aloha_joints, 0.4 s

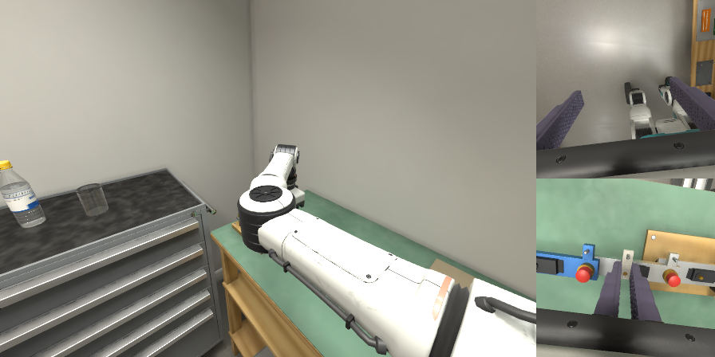R joints 86 -4 88 57 96 89 -142, 564 -469 97, 3 0 -100, 100 -3 3, 13. L joints 125 39 -99 102 -60 98 -117, 410 163 318, 0 0 -100, 0 -100 0, 128. Torso joints 408. Base. Head -40 25. Camera 141 -59 560, 70 -58 -42, -64 -77 0
[2.184, 0.675, -1.722, 1.776, -1.056, 1.707, -2.039, 1.00, 1.498, -0.062, 1.529, 0.990, 1.679, 1.546, -2.473, 0.10, 0.408, 0.000, 0.000, 0.000, -0.696, 0.437]

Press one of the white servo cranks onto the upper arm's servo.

[2.184, 0.675, -1.722, 1.777, -1.056, 1.707, -2.039, 1.00, 1.508, -0.059, 1.525, 0.985, 1.673, 1.557, -2.471, 0.00, 0.408, 0.000, 0.000, 0.000, -0.695, 0.437]
